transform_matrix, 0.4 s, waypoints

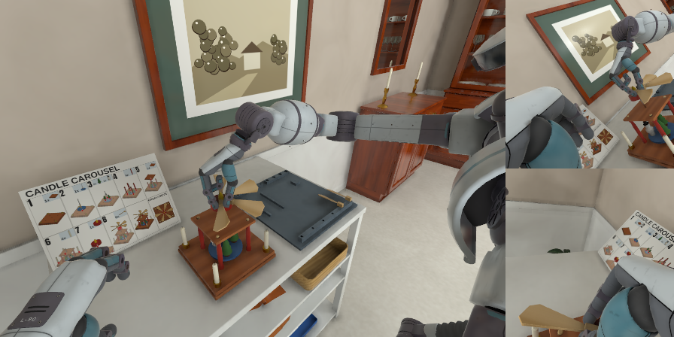R 664 263 252, -23 18 -96, 75 65 -5, 1, tips 22 42 153, 24 71 155, 9 56 79. L 559 600 296, 37 -35 -86, -61 60 -51, 62, tips 22 -17 153, 30 -99 154, 6 -99 154. Camera 224 640 664, 56 -68 -47, -77 -63 -2
right matrix: -0.616 0.755 -0.225 0.664 0.735 0.654 0.181 0.263 0.284 -0.054 -0.957 0.252; gripper: 0.001; thumb: 0.022 0.042 0.153; index: 0.024 0.071 0.155; middle: 0.009 0.056 0.079
left matrix: -0.698 -0.611 0.373 0.559 -0.716 0.603 -0.353 0.600 -0.009 -0.514 -0.858 0.296; gripper: 0.062; thumb: 0.022 -0.017 0.153; index: 0.030 -0.099 0.154; middle: 0.006 -0.099 0.154

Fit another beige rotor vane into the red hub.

right matrix: -0.616 0.755 -0.226 0.664 0.735 0.654 0.182 0.263 0.285 -0.054 -0.957 0.251; gripper: 0.007; thumb: 0.022 0.036 0.153; index: 0.023 0.078 0.155; middle: 0.009 0.055 0.080
left matrix: -0.698 -0.611 0.373 0.559 -0.716 0.603 -0.353 0.599 -0.009 -0.513 -0.858 0.296; gripper: 0.063; thumb: 0.022 -0.018 0.153; index: 0.030 -0.100 0.155; middle: 0.006 -0.100 0.154
